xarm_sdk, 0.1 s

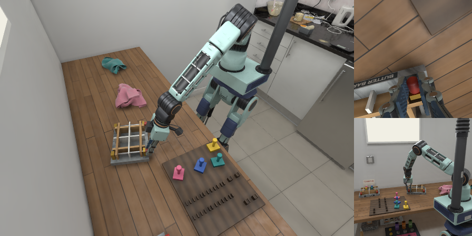R 658 117 60, 30 -16 -94, 48 88 0, 18. Camera 855 566 765, -42 -55 -72, -80 60 2
arm.set_servo_cartesian([658.2, 116.9, 60.4, 179.8, 19.8, 151.4])
arm.set_gripper_position(113)

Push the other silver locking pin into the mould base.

arm.set_servo_cartesian([659.1, 116.5, 60.3, 179.8, 19.9, 151.4])
arm.set_gripper_position(175)
